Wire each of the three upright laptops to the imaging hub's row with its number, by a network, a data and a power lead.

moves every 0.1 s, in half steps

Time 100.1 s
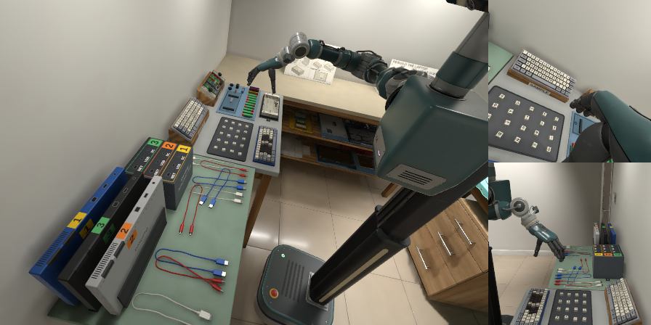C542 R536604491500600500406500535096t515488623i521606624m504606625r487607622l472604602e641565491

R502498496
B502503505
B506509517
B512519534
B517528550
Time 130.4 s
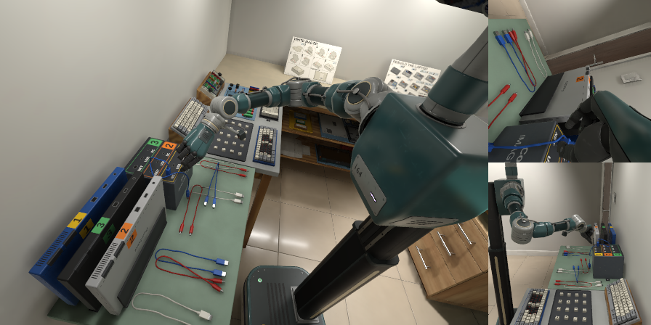C542 R474630381443581487497482402011t515529625i515565626m506543574r490540566l479539559e567588452

R546578518494476525500
R539582517502478528500
R531580516508482529500
R525574514510484529500
R517572513510484529500
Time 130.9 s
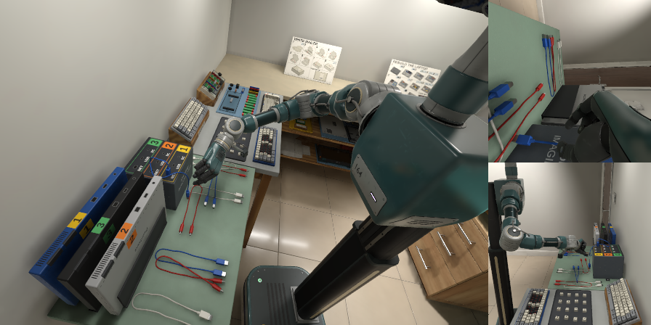C542 R482650385428566478518487403010t515529625i515565626m506543574r490540566l478539560e581597450

R511568511510486529500e530554469
R500564506508490523500e517550466
R494554502505494516500
R494532498
hold
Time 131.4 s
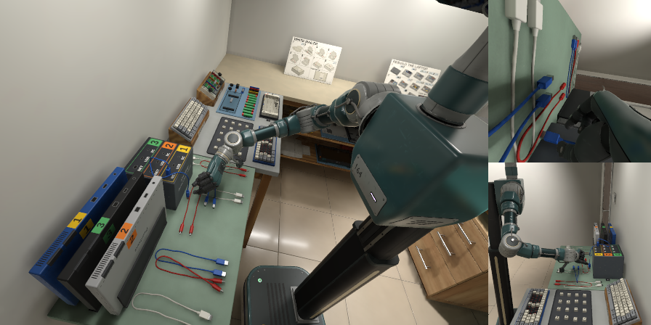C542 R481663386421556476526495404010t515529625i515565626m506543574r490540566l478539560e585609442

hold
R502498500
R500500498502498500500
R488502495502490502500
R475504492504482504500
R473508492504480504500
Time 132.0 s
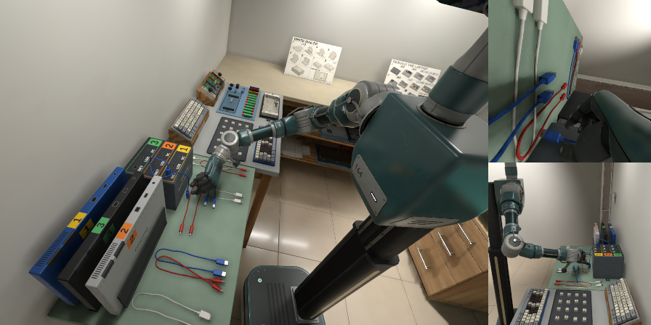C542 R478664386422555471532497405010t515529625i515565626m506543574r490540566l478539560e581611441

R481512491504480502500
R490514495504486502500
R496514496502490500500
R498514498502496500500
R500510498
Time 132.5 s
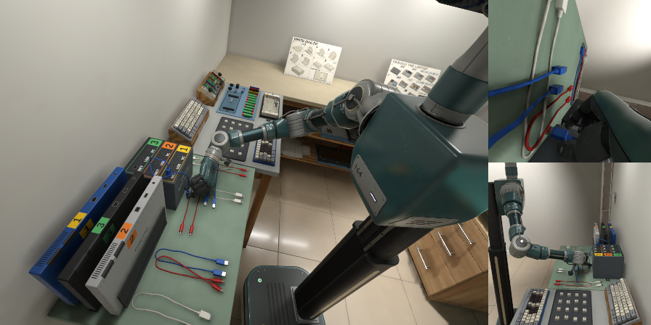C542 R475667385425556464543499410010t515529625i515565626m506543574r490540566l478539560e574613437

R500506498
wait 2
R502498498
Rt500503500i500496500
Rt500506500i500494500
Ri501494500
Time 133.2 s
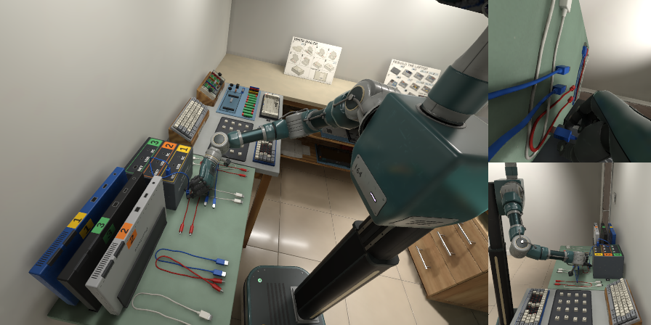C542 R475668385425556464543500410006t515531625i515561626m506543574r490540566l478539560e574614437

R502500500t500505500i501494500
Rt500503499i501496499r500500499
Rt501507498i501492497m500500498r500500498l501500498
Rt501511496i502488495m500500497r500500497
Rt501512496m500500497r500500497l501500497
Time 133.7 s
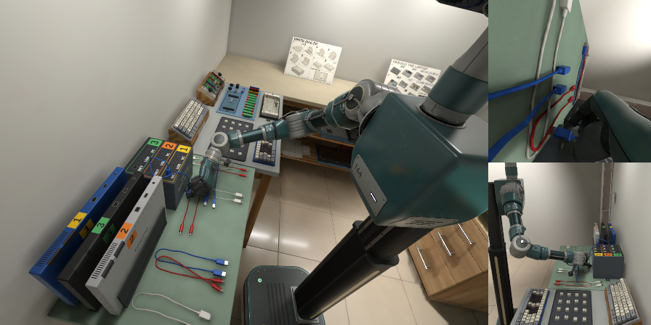C542 R475668385425556464543500410003t515533625i516558625m506543572r490540565l479539558e574614437

Rt502513496i502488496m500500497r500500497
Rm500500497r500500497l501500497
Rm500500497r500500497
Rm500500497r500500497l500500498
Rm500500497r499500497l500500498
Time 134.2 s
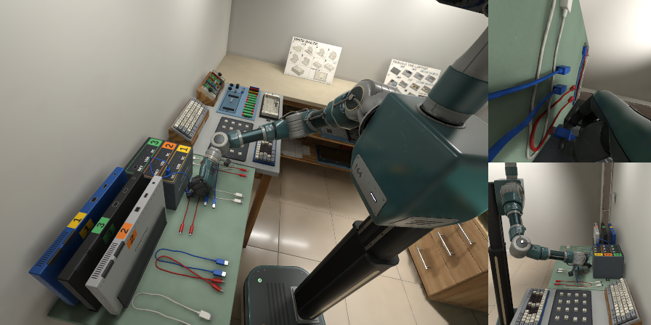C542 R475668385425556464543500410003t515533624i516558625m506544568r491540560l479539554e574614437

hold
Rm500500497r500501498l500501498
hold
hold
Rm500501498r499501499l500501499
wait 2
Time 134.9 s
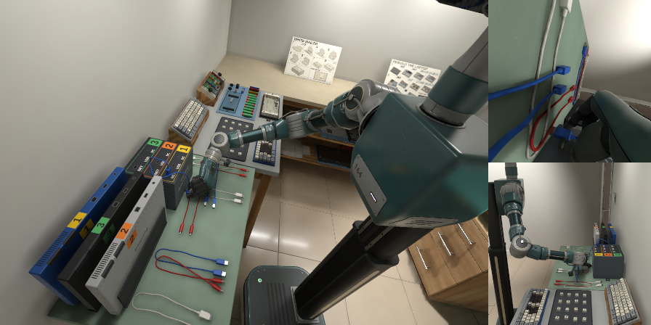C542 R475668385425556464543500410003t515533624i516558625m506545563r490542557l478541551e574614437

R508484497t503518494i502484494r500502499l500501500
R511466493t503519493i503482493
R517450487500502498500t503520493e510470529
R520442478502504496500
R520426470502506494500i502481493
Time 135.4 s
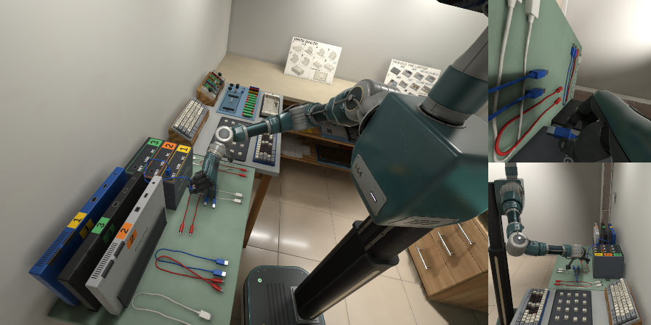C542 R478658382425557466541500409002t516534624i518558626m506545563r490543556l478542551e577608442

R517414461501508492500t503519493
R510406453499510492500
R504404448500512494500
R493406444500514494500
R482408445500514494500
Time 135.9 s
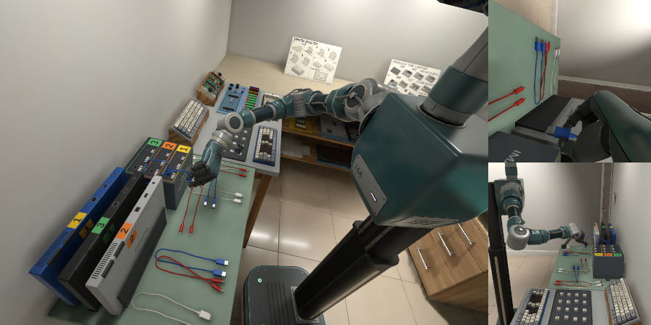C542 R478634370426562475531498405002t516534624i518559626m506545562r490543556l478542551e573597449

R471412444500516496500
R463414445498516496500
R453420444498518498500
R445426444498518500500
R437432447500518500500
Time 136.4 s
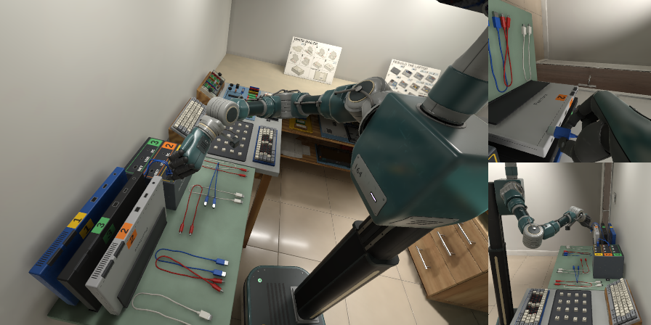C542 R466613356424563486516497401002t516534624i518559626m506545562r490543556l478542551e557598442

R430438450500520502500
R424444450500520504500t504518494
R420452450500520504500
R416460451502520504500
R414468453502520504500
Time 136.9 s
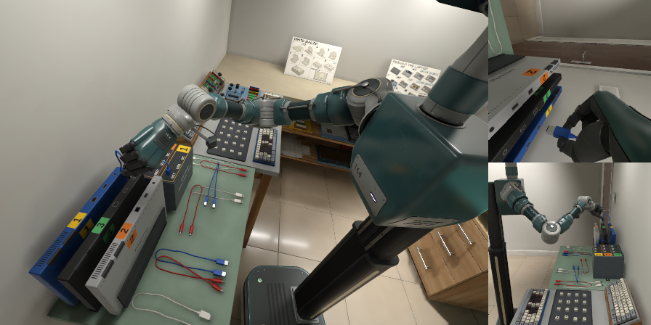C542 R444600344422562500498498400003t517534624i518558626m506545562r490543556l478542551e535600424

R414478455502520506500
R418488458502518506500
R433506465504514504500
R452516476504510504500
R475516486502506504500
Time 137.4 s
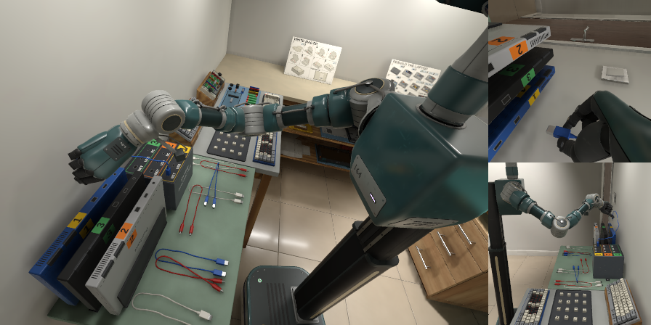C542 R426600336421559512485500401003t517534624i518558626m506545562r490543556l478542551e523598407

hold
hold
hold
hold
R502520500498496498500
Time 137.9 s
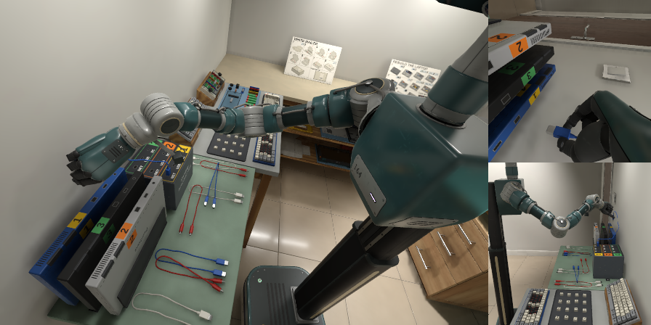C542 R425601336420559512484500401003t517534624i518558626m506545562r490543556l478542551e523598406

R504538502496492498500
R504544504494492498500
R504538504494492498500
R504532500496494498500
R504526498
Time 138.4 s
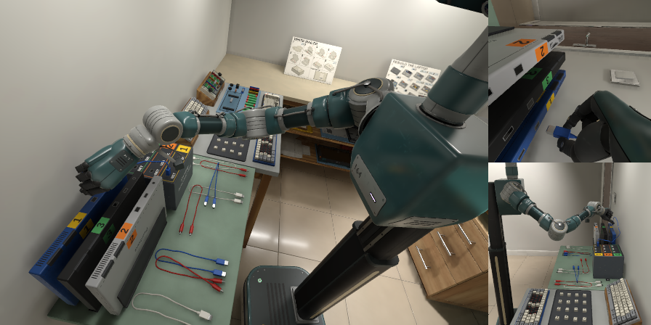C542 R426611337421561505491496401003t517534624i518558626m506545562r490543556l478542551e526602408

R502520498
R502514498
hold
hold
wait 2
R504500496
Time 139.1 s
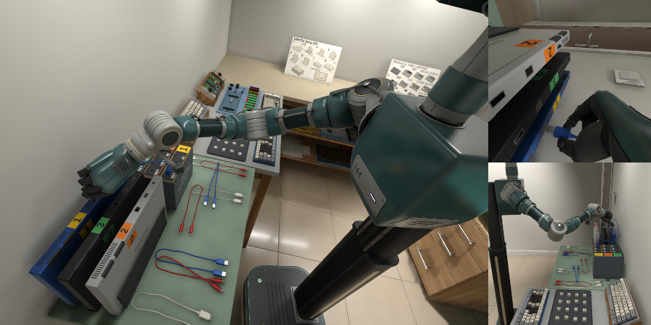C542 R426614337421561505491495401003t517534624i518558626m506545562r490543556l478542551e527603408

R506504496
R506506498
R504504498
R502504498
R502506498
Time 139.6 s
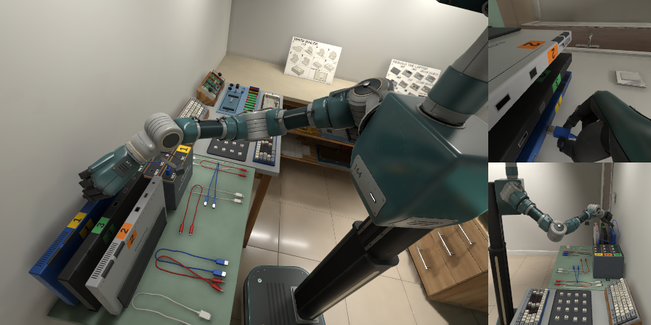C542 R426615337421561505491496401003t517534624i518558626m506545562r490543556l478542551e527603408

R504508498
R504506498
R504504498
hold
hold
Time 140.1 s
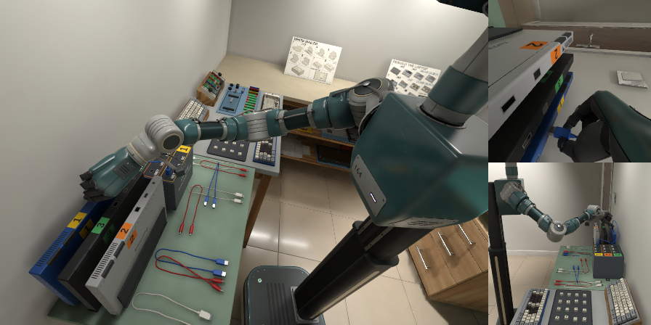C542 R426616337421561505491495401003t516534624i517558626m506545562r490543556l478542551e528604408

R500500498497500486500t504517494i501482492
R496500500494502472500t504516495i501483493
R496498498491504465500t505515495i502485494
R496496498491504465500t504514495i502487495
R498496498489504465500t505514496i502488496
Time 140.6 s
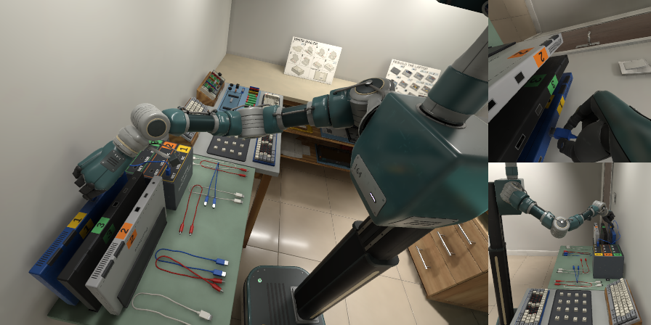C542 R425616337438579502487492401003t516533624i516558625m506545562r490543556l478542551e523599405

R498498498489504467500
R500498498494502478500t504514496
Rt504513496i502489496
hold
hold
